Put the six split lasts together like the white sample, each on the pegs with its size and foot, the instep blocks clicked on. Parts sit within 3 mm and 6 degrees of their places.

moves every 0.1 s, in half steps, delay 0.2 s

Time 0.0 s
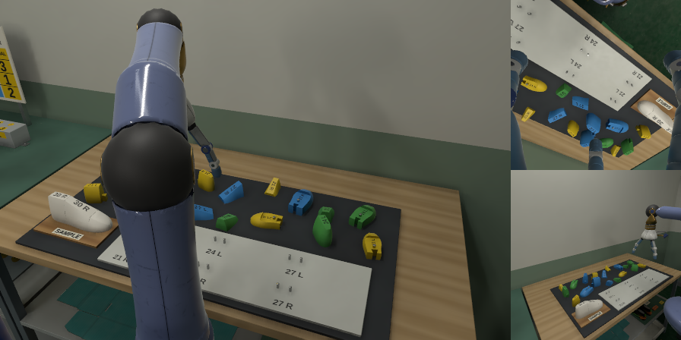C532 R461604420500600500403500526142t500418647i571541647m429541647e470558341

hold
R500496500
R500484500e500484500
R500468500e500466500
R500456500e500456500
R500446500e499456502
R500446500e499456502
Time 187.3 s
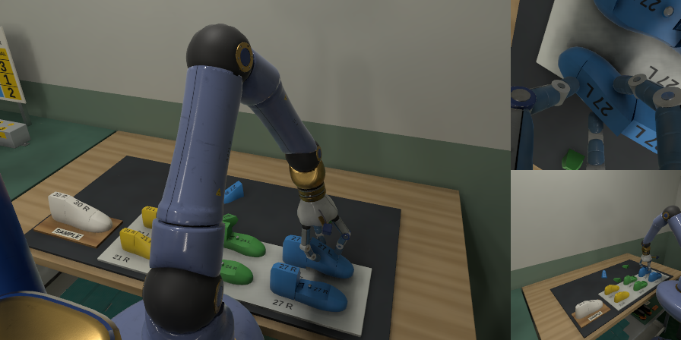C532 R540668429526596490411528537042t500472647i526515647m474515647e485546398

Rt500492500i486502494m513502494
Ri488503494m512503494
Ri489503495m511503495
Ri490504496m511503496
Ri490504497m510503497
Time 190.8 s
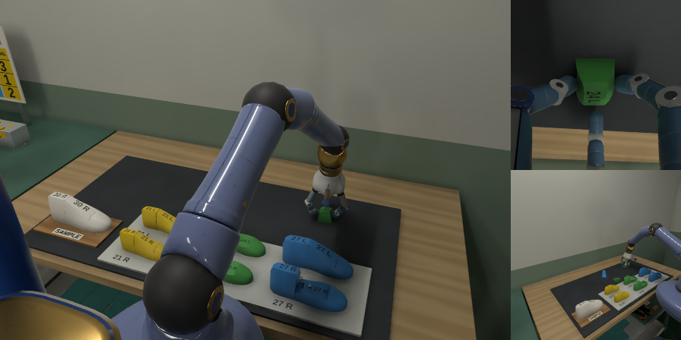C532 R551679483505598518428491569044t500470647i527515646m474515646e504574417

Rt500504498i495497498m504498498
Rt500508497i494496497m506497497
Rt500507498
Ri494494498
R500494500m502499500
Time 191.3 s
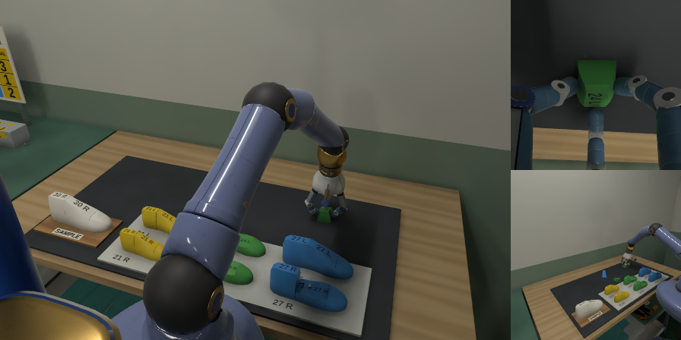C532 R550679483505598518428491569036t500472646i524515646m480512644e504574418

R500486500i495493498
R501472498
R501456498i497494498m499500501
R500456500t500503499i499495499m496502501
R500468500
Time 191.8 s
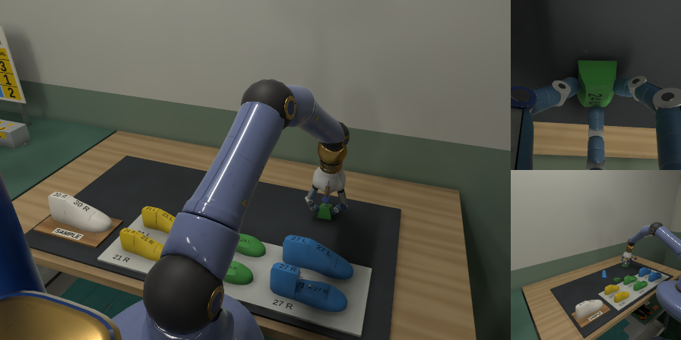C532 R551675483505598519428490569034t500473646i523515646m483510644e504572417

R500482500
R500492500
hold
Ri496495498m501499500
Rt500505499i494494498m503498500
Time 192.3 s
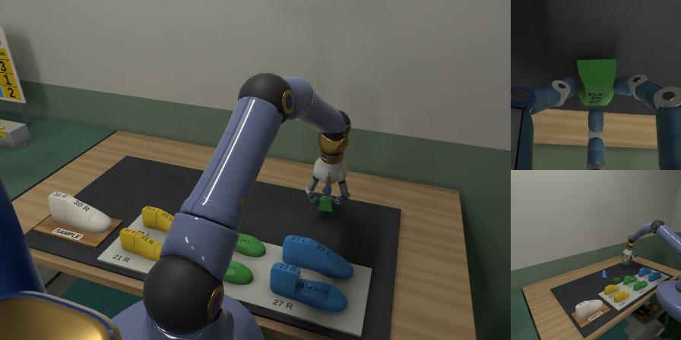C532 R550669483505598519428490569038t500472646i525515646m479512645e503569415

R494492494500506500500i493493497m504498499
R482482485500518500500t500506498m504498499
R457478472500536500500t500506498i495494497m501499499
R428486456500558500500i496494498
R409492443500574500500i495494498
R399496436500584500500t500506498i494493498m501500500
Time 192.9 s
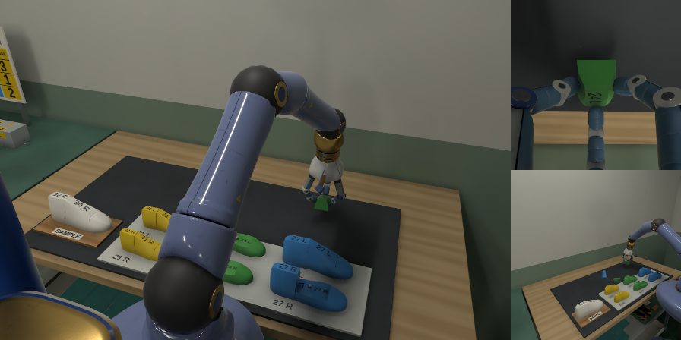C532 R546667480507598518438490578034t500473646i524514646m483510644e498564413

R398500433498586499500e380468486
R396502433498588499500e376480485
R396500434498590499500e379488482
R396500433498588499500i494492497e388496476
R399500436498586499500e395502474
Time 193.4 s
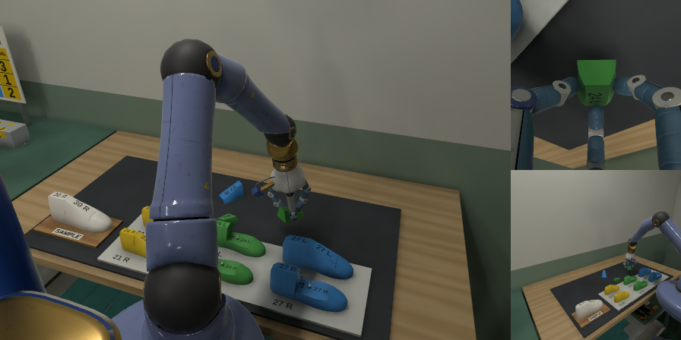C532 R521666464518598510506489599034t500473646i524514647m483510644e470553408

R405500438498582499500
R426500451498566499500
R450502468496544499500
R474502485497524501500
R489500494
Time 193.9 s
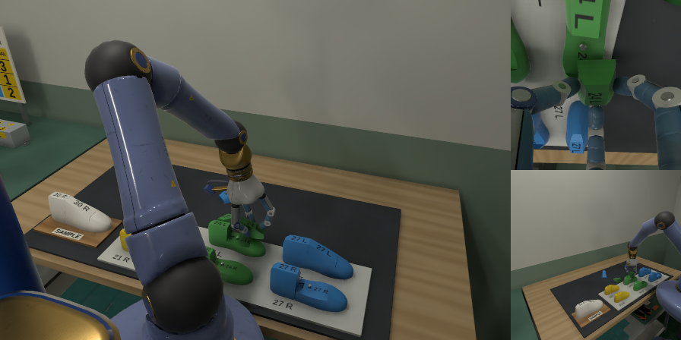C532 R497665448521598496570488570033t500473646i524514647m483510644e445552401

R499498497i495493497m499500500
R501498498498500499500t500504499i497495498m497502501
R500500500
hold
hold
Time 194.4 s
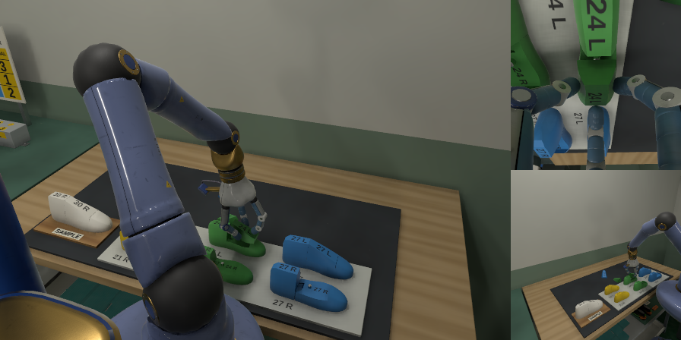C532 R494665445520598492578489562034t500473646i524514646m483510644e442553400

R497500501
R492502504
R487504506
R487506508498500499500
R489506507
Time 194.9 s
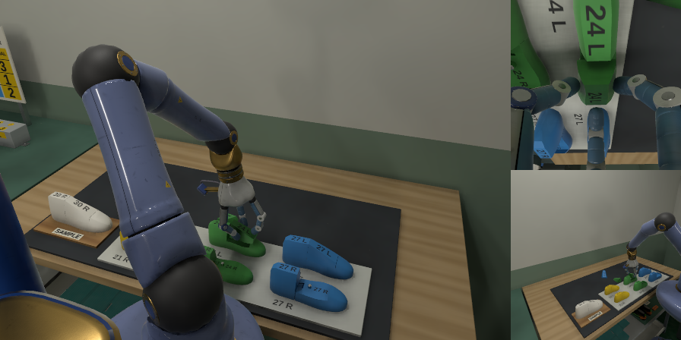C532 R493666446520598492578489562036t500472647i525514646m481512645e442553400

R494506504
R497508501
R500510500
R500514500
R500514500
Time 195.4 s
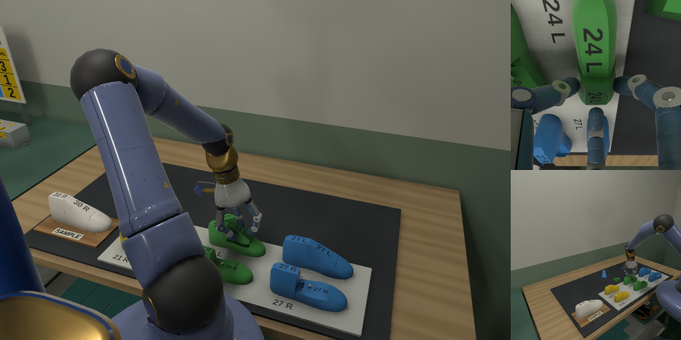C532 R491668447521597491578489562036t500472647i525514646m481512645e440555402

R501514498501498498500
R500514500
R500510500500500500500
R500502500m500499500
R500496500t500504499i496493499m501499500
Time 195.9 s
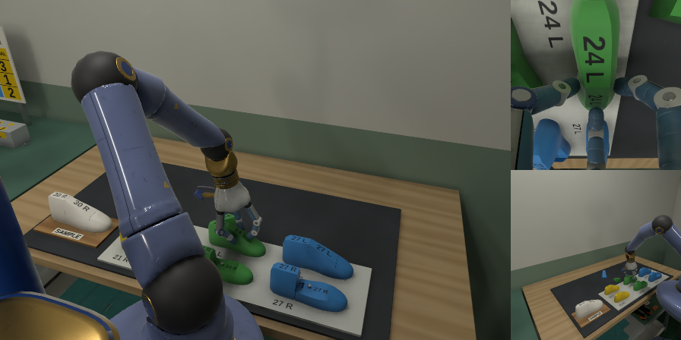C532 R491671447521597492577489563036t500473646i524515646m481512645e440557403

R500490500t500505499m502499500
R500486500t500506498i494492498m503499499
R500484500t500505499i497494498m499500500
R500486500t500504499i497495499
hold
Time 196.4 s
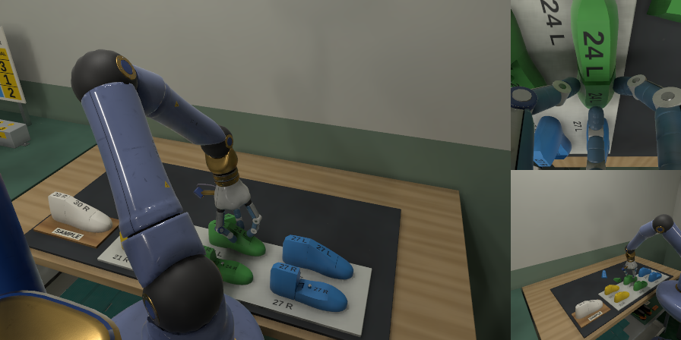C532 R491669447521597491577489563034t500473647i524514647m482511644e440556402

Rm499501501
Ri497495498
hold
R500504500
R500508500
R500512500502498501500
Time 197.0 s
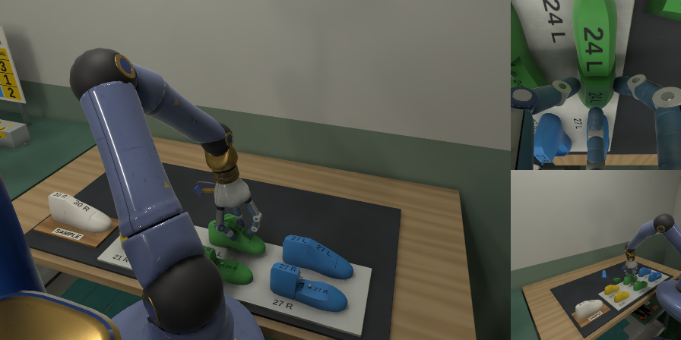C532 R491667447521597491577489562036t500473647i525514647m480512645e440555401

R500512500
R500508500503500499500t500502500i499498500
Rt500499500i500501500
Ri501501500m499501500
R502502501t500498500i502500500m498501500
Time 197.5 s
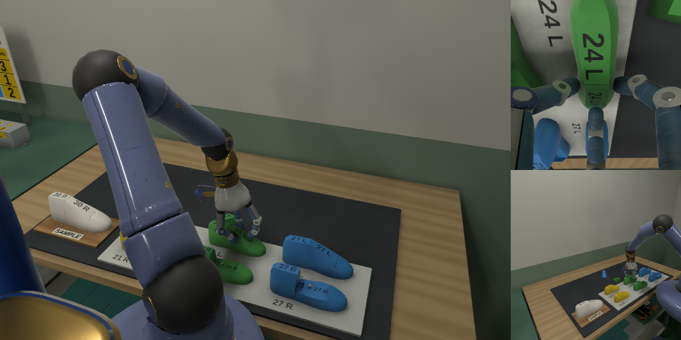C532 R491670447521597492577488563036t500473647i525514647m480512645e440556402

Rt500497500i502501500m497502500
Rt500496500i504501500m496502500
Rt500494500i505502500m493504501
Rt500496500i503501500
Rt500498500i501500500m495503501
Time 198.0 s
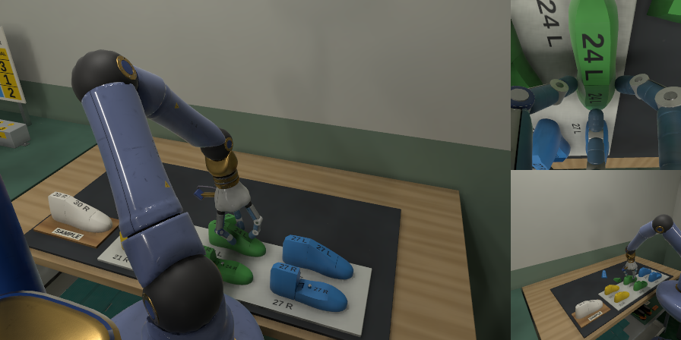C532 R491670447522597493577488563043t500469647i527516647m478513646e440556402

hold
R500490500t500501500
R500476500
R499458502m499500500e496486480
R498446506501504503500e498482474
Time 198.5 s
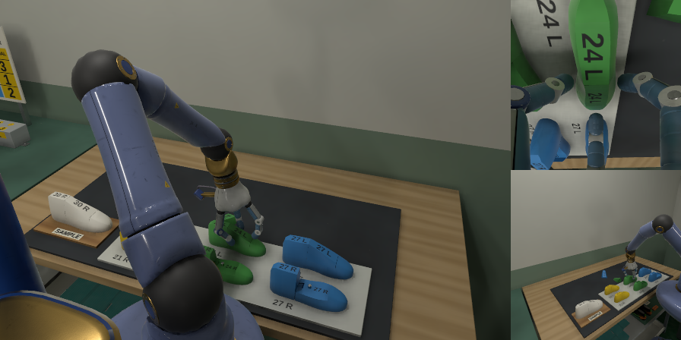C532 R491670447522597493577488563052t500465647i530517647m471517647e440556402

R493454521504514506500t500499500i500501500m499501500
R486474542511528510500
R478492564519542513500
R471498577525554513500
R469500583530558512500
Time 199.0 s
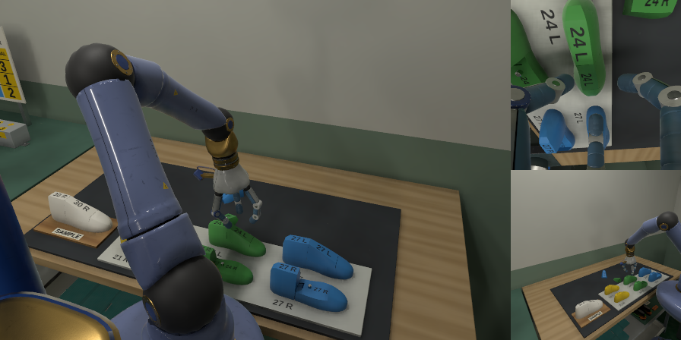C532 R489659452517598495583488554052t500466647i530517647m470517647e441553398

R469502583530556510500
R475508567525546507500
R482518547520532505500
R492518525512516502500
R497510509
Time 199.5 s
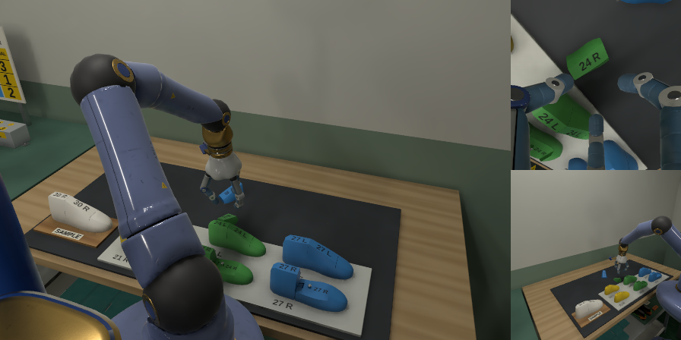C532 R481660472510599512599489507053t500465647i530518647m470518647e438558404

hold
hold
R501502498
R503514499
R502530501
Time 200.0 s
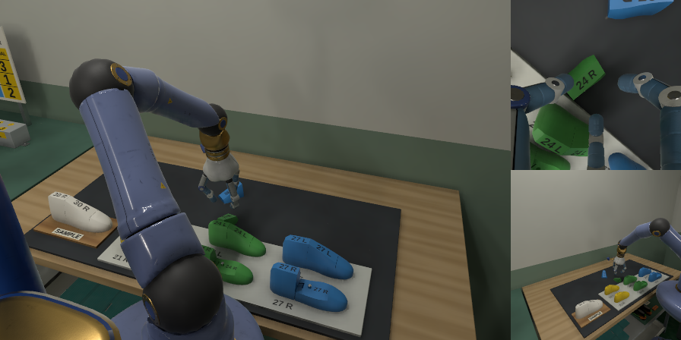C532 R480662476510598516600490500053t500465647i530518647m470518647e437560405

R502556501e498526525
R500572500502500501500t500504500i497498500m502498500e500532530
R501564498t500506500i495497500m504497500e504528527
R503542499t500506500m504497500
R501520498t500506500i495497500m504497500
